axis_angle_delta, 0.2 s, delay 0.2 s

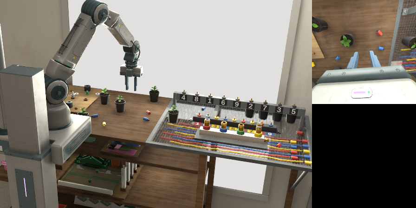R 518 -206 157, -1 -1 -100, 2 -100 1, 34. Base. Camera -1418 -854 962, 89 23 -40, 27 -96 3

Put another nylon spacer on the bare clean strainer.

position: 2.9 10.2 0.1; rotation: 0.99 0.11 0.03 0.2
base: 0.0 0.0 0.0
